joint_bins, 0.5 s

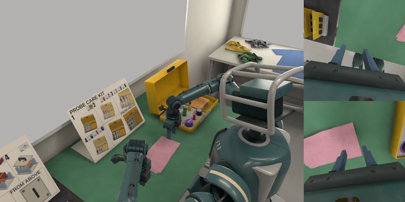R joints 96 42 -103 105 91 -80 60, 448 -168 860, 1 0 -100, 5 -100 0, 44. L joints 119 72 -103 132 105 -95 64, 323 272 972, 1 0 -100, 9 -100 0, 49. Torso joints 323. Base. Camera -57 705 1753, 49 -67 -56, -81 -59 0

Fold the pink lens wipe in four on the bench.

111 126 125 119 118 144 111 102 128 128 128 128 128 128 128 113 128 128 128 128
